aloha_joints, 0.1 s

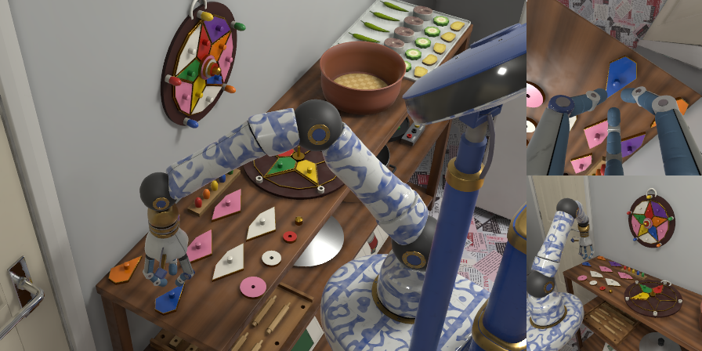R joints -21 36 29 86 -18 63 43, 450 333 910, -2 0 -100, 98 18 -2, 22, tips 0 -19 147, 17 9 147, -17 9 147. Torso joints 471. Base. Camera -392 997 2179, 48 -55 -68, -75 -66 0
[-0.365, 0.637, 0.498, 1.503, -0.315, 1.097, 0.752, 0.15, 0.000, -0.019, 0.147, 0.017, 0.009, 0.147, -0.017, 0.009, 0.147, 0.471, 0.000, 0.000, 0.000]

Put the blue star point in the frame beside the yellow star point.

[-0.376, 0.644, 0.496, 1.490, -0.318, 1.096, 0.759, 0.16, 0.000, -0.019, 0.147, 0.017, 0.009, 0.147, -0.016, 0.009, 0.147, 0.471, 0.000, 0.000, 0.000]
